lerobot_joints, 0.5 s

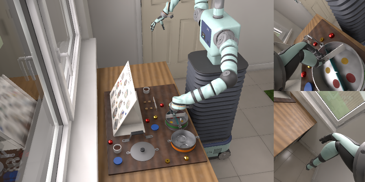R joints 17 139 -44 136 71 -13 62, 333 -416 1059, 0 0 -100, 100 0 0, 81, tips 13 -10 103, 18 89 104, 3 90 105. L joints 34 78 -53 79 148 -71 -75, 407 416 864, 0 -1 -100, -15 99 -1, 0, tips 12 -31 104, 20 -41 105, 5 -44 105. Torso joints 303. Base. Camera 742 1561 1954, -8 -79 -61, -99 14 -4
{"right_j1.pos": 17.1, "right_j2.pos": 138.7, "right_j3.pos": -43.7, "right_j4.pos": 135.7, "right_j5.pos": 71.4, "right_j6.pos": -12.5, "right_j7.pos": 62.5, "right_grip.pos": 100, "right_thumb_x.pos": 12.6, "right_thumb_y.pos": -10.3, "right_thumb_z.pos": 103.3, "right_index_x.pos": 17.8, "right_index_y.pos": 89.0, "right_index_z.pos": 104.3, "right_middle_x.pos": 3.4, "right_middle_y.pos": 89.6, "right_middle_z.pos": 105.3, "left_j1.pos": 33.8, "left_j2.pos": 77.9, "left_j3.pos": -53.3, "left_j4.pos": 78.6, "left_j5.pos": 148.1, "left_j6.pos": -71.5, "left_j7.pos": -75.2, "left_grip.pos": 0, "left_thumb_x.pos": 12.4, "left_thumb_y.pos": -31.1, "left_thumb_z.pos": 104.1, "left_index_x.pos": 20.2, "left_index_y.pos": -41.2, "left_index_z.pos": 105.3, "left_middle_x.pos": 5.3, "left_middle_y.pos": -44.1, "left_middle_z.pos": 105.2, "t1.pos": 302.7, "forward.pos": 0.0, "left.pos": 0.0, "turn_left.pos": 0.0}

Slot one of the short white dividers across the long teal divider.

{"right_j1.pos": 17.1, "right_j2.pos": 138.7, "right_j3.pos": -43.7, "right_j4.pos": 135.7, "right_j5.pos": 71.4, "right_j6.pos": -12.5, "right_j7.pos": 62.5, "right_grip.pos": 100, "right_thumb_x.pos": 12.6, "right_thumb_y.pos": -10.3, "right_thumb_z.pos": 103.3, "right_index_x.pos": 17.8, "right_index_y.pos": 89.0, "right_index_z.pos": 104.3, "right_middle_x.pos": 3.4, "right_middle_y.pos": 89.6, "right_middle_z.pos": 105.3, "left_j1.pos": 33.4, "left_j2.pos": 77.1, "left_j3.pos": -53.3, "left_j4.pos": 77.8, "left_j5.pos": 147.8, "left_j6.pos": -71.3, "left_j7.pos": -75.9, "left_grip.pos": 0, "left_thumb_x.pos": 13.4, "left_thumb_y.pos": -34.8, "left_thumb_z.pos": 103.2, "left_index_x.pos": 19.5, "left_index_y.pos": -41.1, "left_index_z.pos": 105.7, "left_middle_x.pos": 5.2, "left_middle_y.pos": -42.3, "left_middle_z.pos": 104.4, "t1.pos": 302.7, "forward.pos": 0.0, "left.pos": 0.1, "turn_left.pos": 0.0}
